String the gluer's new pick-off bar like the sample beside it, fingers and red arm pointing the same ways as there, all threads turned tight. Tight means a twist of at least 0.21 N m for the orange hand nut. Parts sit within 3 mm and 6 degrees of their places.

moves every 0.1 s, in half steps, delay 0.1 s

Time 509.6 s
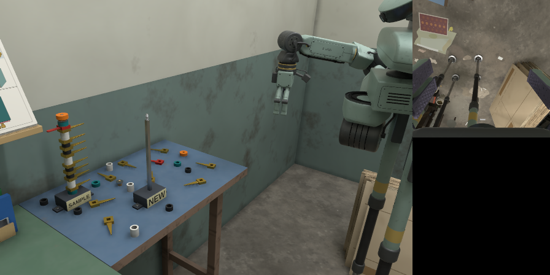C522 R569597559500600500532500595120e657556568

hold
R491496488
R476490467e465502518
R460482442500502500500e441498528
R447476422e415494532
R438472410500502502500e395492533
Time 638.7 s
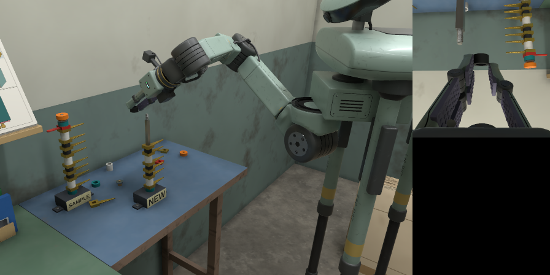C522 R451568481438560550437500422020e522543532

R522488513
R512508509500496500500
R505510505
hold
hold
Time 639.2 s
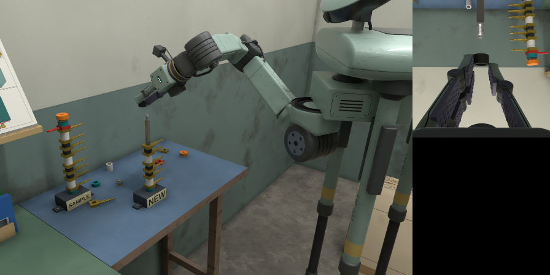C522 R455567484435560547441500419020e529544538

hold
R511516493
R522530487
R518522488
hold
R500500500
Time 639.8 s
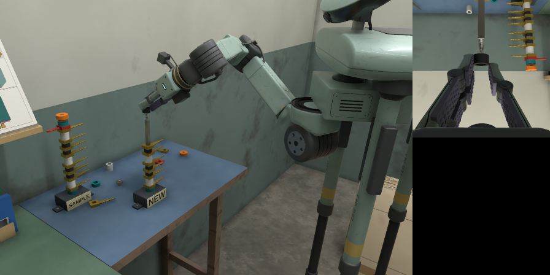C522 R458571482435559548441500419020e528545538

hold
hold
R500504500
R500510500
R500512500
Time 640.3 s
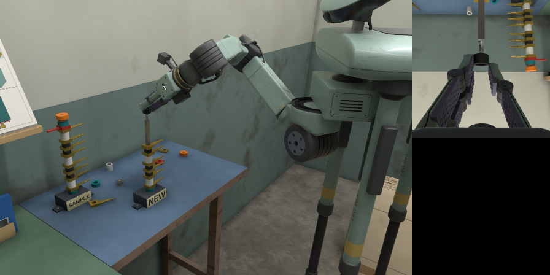C522 R459571482435560547441500419020e528545538

R500512498
R500512498
R500512500
R500512502
R500512500
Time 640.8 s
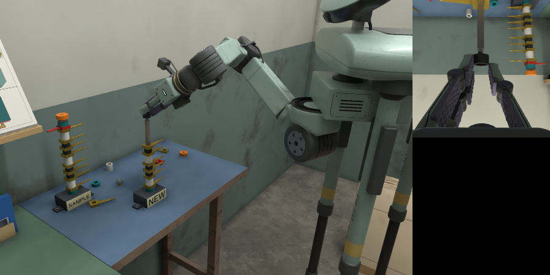C522 R458574482435560547441500419020e527546538

R500510500
R500506500
R500504500
R500506500
hold
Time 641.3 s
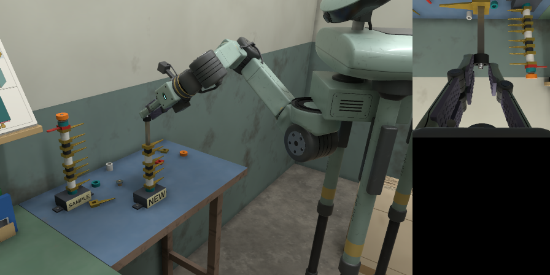C522 R458577482435560547441500419020e527546538

R500502500
hold
hold
R500526500
R500554500
R500570500e483528506
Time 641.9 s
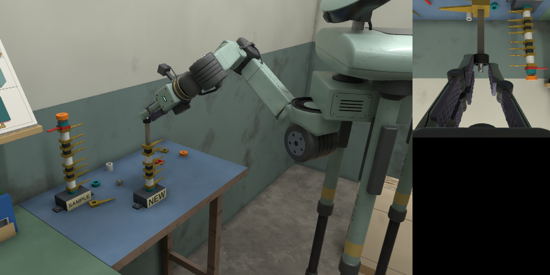C522 R458580482435560547441500419020e526547539

R502572500
R502554500
R500530500500500498518
R500512500
R500504500
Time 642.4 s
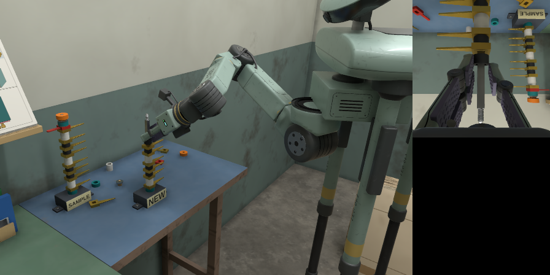C522 R459595482435560548441500419021e523553540

hold
hold
hold
hold
hold
R517492484498496499500
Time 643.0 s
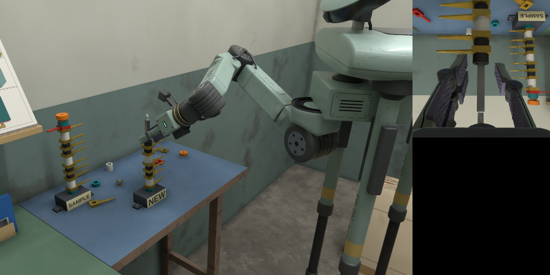C522 R459595482436560548441500419038e523553540

R533484468498488499500
R534484461497478495500
R522492462495466489500
R509500461492452485500
R500508463493442481493
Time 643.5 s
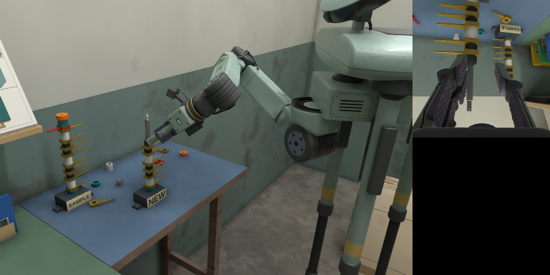C522 R465592473431565531459500409038e524554542

R492512465495434479500
R486514468497430478500
R483514473499430480500
R482516475503432479500e491572512
R478516478505430478500
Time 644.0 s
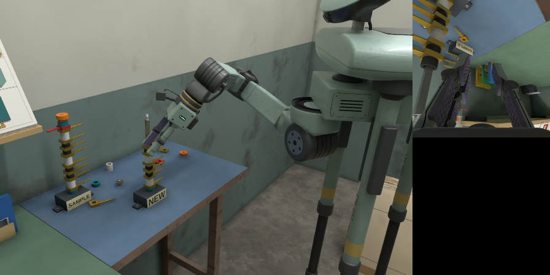C522 R462596464441579488521501402031e529573552

R476516483508432480500
R474514487512430483500
R473514490515430484500
R470514493517432486500
R466514496518432488500
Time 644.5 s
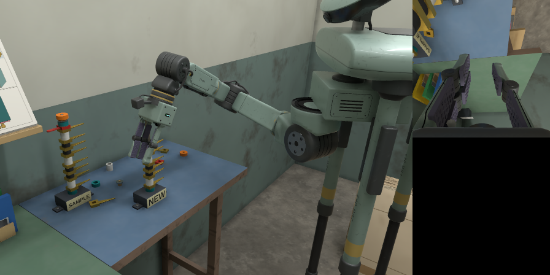C522 R455600460473590467576500435031e520584548

R465514500521432491500
R464514502521432495500
R460514505522430497500e458460450
R458514506522430499500e471438453
R459512510523432503500e477436454
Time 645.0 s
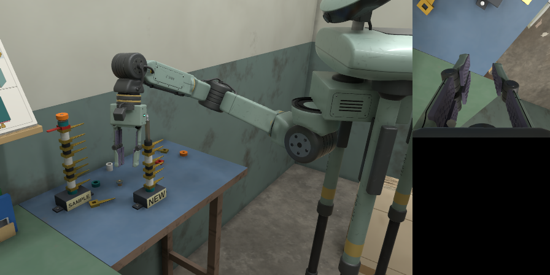C522 R445604461499597477600499495031e506580535

R458510512522434505500e476448452
R458512512520434508500e478472458
R460514512519432512500
R462514513520430514500
R464514514518432514500
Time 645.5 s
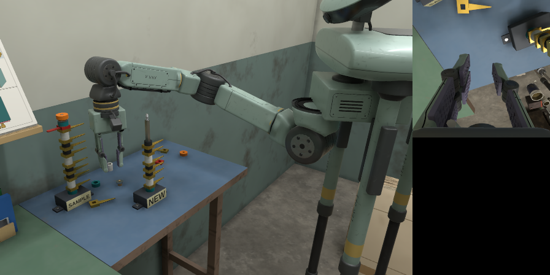C522 R434607464502600497583500556031e499569523

R464514514514432517500
R467514516513432520500
R469516517511432520500
R472516519507434521500
R474516519505432521500
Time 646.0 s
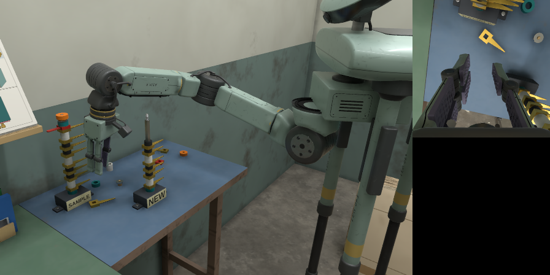C522 R424611468483598505531500595031e499570524

R478516520503432522500
R480516521499432523500
R482520521495434522500
R486528518494442518500
R487532515495452515500
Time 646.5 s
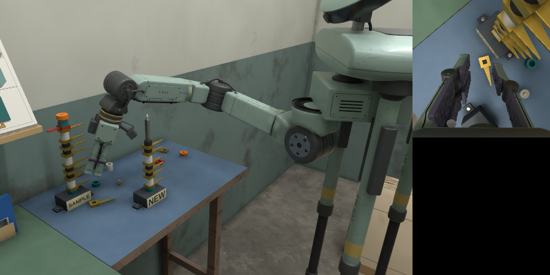C522 R419617474465593488469500595031e507579536

R492536510496466511500
R495538505497482505500
R499538502499492502500
R500536500
R500536500
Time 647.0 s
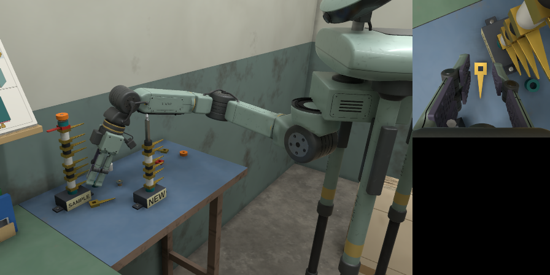C522 R417627476462590477448500586031e511590542

R500536500
R500528500
R502520500
R502510500
hold
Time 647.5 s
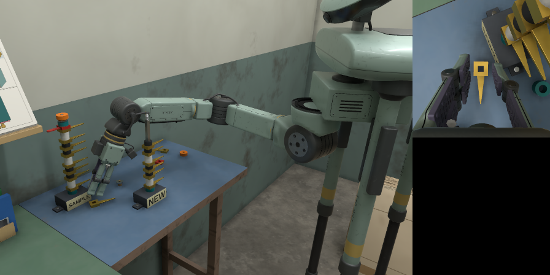C522 R417634476462590477448500586031e512594543

hold
R500520500
R500540498
R500540500e500526498
R500526500
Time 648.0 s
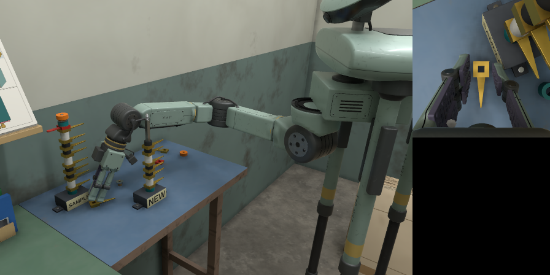C522 R417640476462590477448500586031e512597543

R500514500
R500508500500502500484
R500506500
R500504500
hold
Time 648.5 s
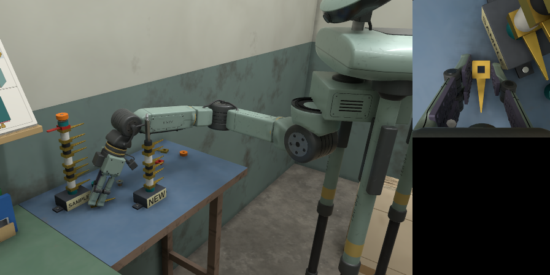C522 R417643476462590478449500586026e512600543

hold
hold
hold
R500494500
R500486500
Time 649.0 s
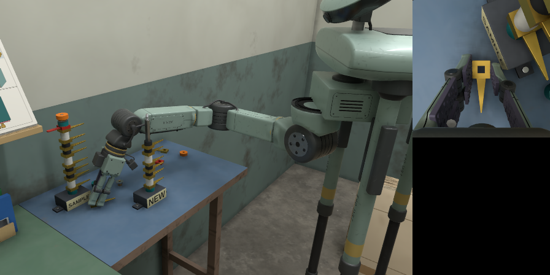C522 R417643476462590478449500586025e512600543

R500472500
R500466500
R500466500
R500474500
R500478500
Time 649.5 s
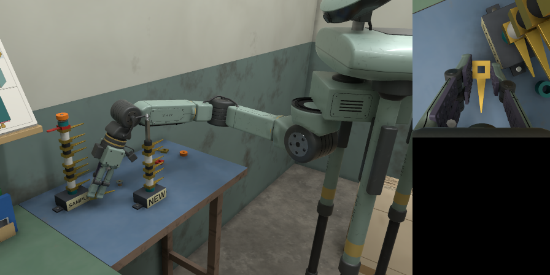C522 R417636476462590478449500586025e512596543

R500478500
R500474500
R500468500
R500464500
R500460498
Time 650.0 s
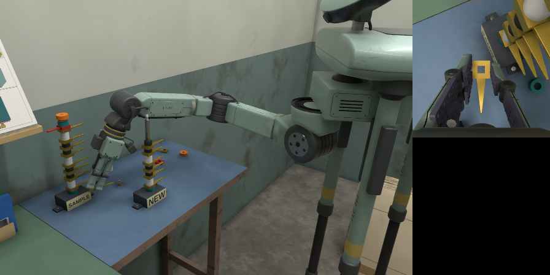C522 R417628476462590478449500586025e512592542

R501454498500506500500
R505448495500514498500
R508444492501530498500
R514448489501548498500
R519456483502562500500e489450480
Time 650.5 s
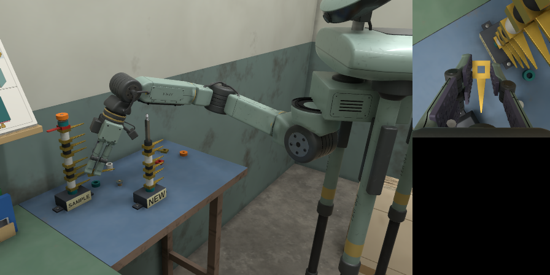C522 R418615474460590485465500594025e510583540

R520466481501568498500
R520476481500572498500
R520482481500574498500
R522486480499574496500
R524490480499574496500
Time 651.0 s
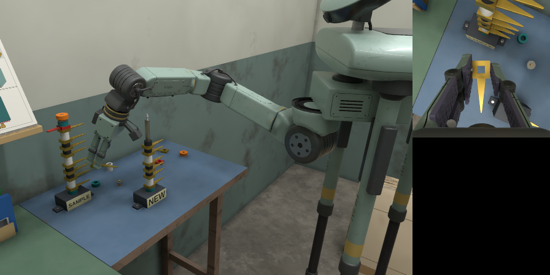C522 R424607469460591513530500595025e506570532

R522492480498572499500
R522492480498574499500e468484444
R523490482500574498500e470490443
R525492482500572498500e475486446
R525492482498572500500e486468448
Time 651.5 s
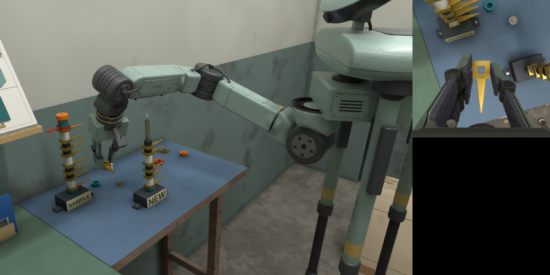C522 R431605464479592534584500554025e497563516

R525490482498574500500e491468451
R523488482498574500500
R523488482498574500500
R523488484498572500500e494482466
R523488486498572500500e503468469
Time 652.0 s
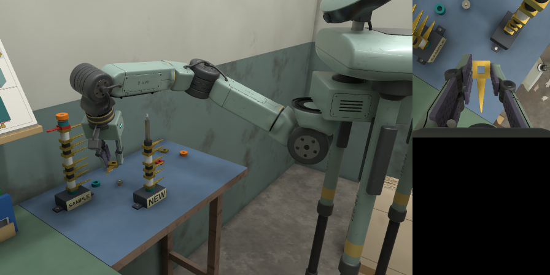C522 R437602459505592538599500487025e494558504

R523486486500574500500e506470474
R523488486500574500500e506478482
R524486488498572500500e507482494
R524484488498574500500
R522484491500574500500
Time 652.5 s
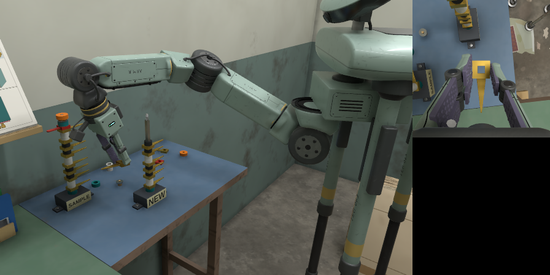C522 R444598455528593525567500426025e495551498

R521484493500572500500
R523482495500574500500
R523482495500572500500
R522480497500574498500e519500545
R520478499500574498500e519512555
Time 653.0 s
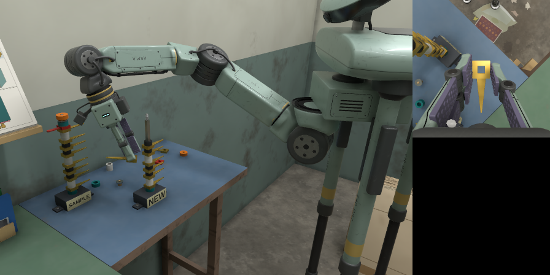C522 R450593453537593502504500400025e499548504

R519478504500574498500e522514560
R522476505500572498500e529512561
R521474510499572496500e530520565
R519472512497574497500e536518566
R518472514498574499500e542514564
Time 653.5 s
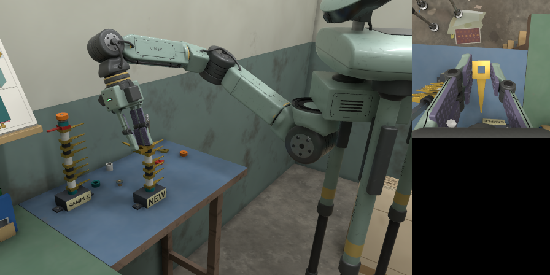C522 R456587455530592476439500421025e506551521

R516472517500572498500e543514560
R515470519497572497500e542522558
R512472524497572497500e545520553
R509470531498572499500e549516550
R509466537498572499500e560496546
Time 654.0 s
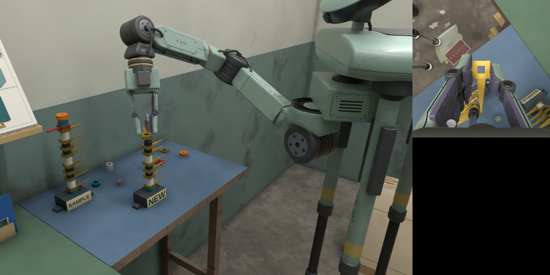C522 R460579461508591460402500479025e518555537

R504466544498570499500e572476537
R498466554498568499500
R492468563498562500500e567476523
R487470569498554500500e546498522
R486482563498542500500e533506519
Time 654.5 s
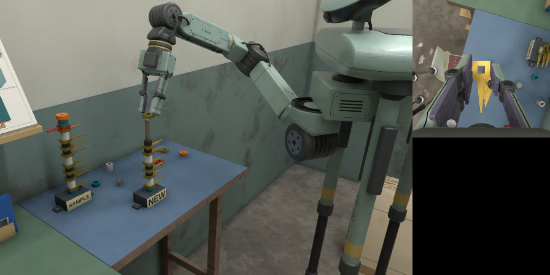C522 R460570475482590461409500541025e536550547

R487498548500530500500e527500512
R491510531500520500500
R496520517500510500500
R497516507
R500506502
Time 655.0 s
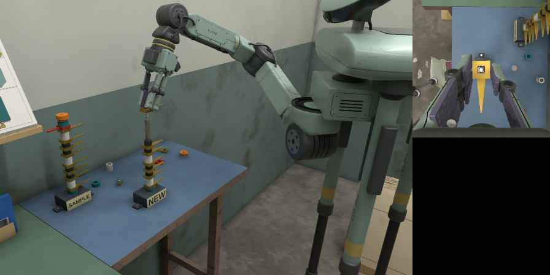C522 R457571485474590465419500559025e543552550

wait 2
R500500500500502500500
R500504500
R500506500
R498508500
R500510500
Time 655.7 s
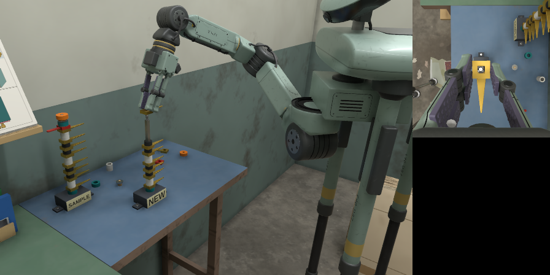C522 R457572485474590465420500560025e544552551

R500512498
R500512500
R500510500
R500506500
hold
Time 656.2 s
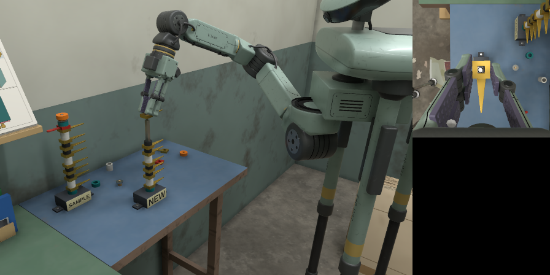C522 R457575485474590465420500560025e544553551

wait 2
R500502500
R502504500
R502506500
R500506500
R500506500
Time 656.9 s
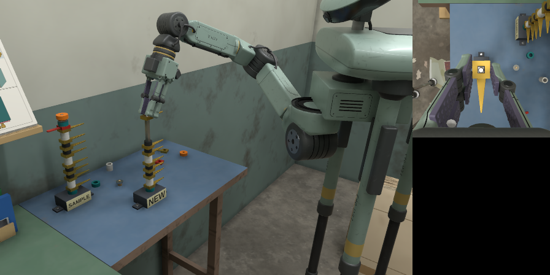C522 R457576485474590465420500560025e544554552

R500506500
R500506502
R500506502
hold
hold
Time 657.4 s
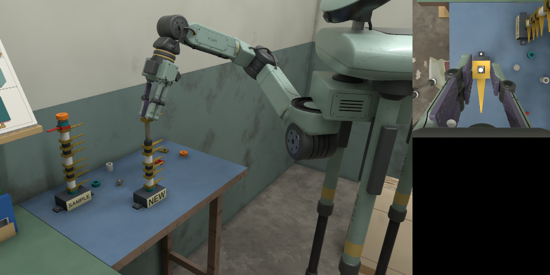C522 R457578485474590465420500560025e544555552

hold
R500522500
R500544500
R500556500
R500558500
